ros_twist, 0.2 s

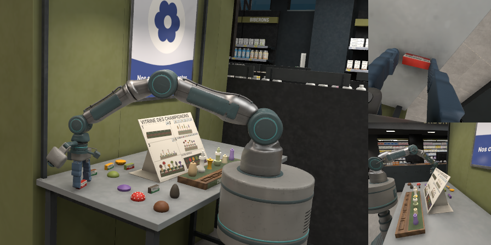R 707 250 20, -1 5 -100, -19 98 5, 66. Base. Camera -337 1403 569, 44 -88 -17, -89 -46 7

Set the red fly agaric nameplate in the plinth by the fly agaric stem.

twist: {linear: {x: -0.002, y: -0.002, z: -0.002}, angular: {x: 0.00, y: 0.00, z: 0.00}}
gripper: {position: 0.045}
cmd_vel: {linear: {x: 0.000, y: 0.000}, angular: {z: 0.00}}
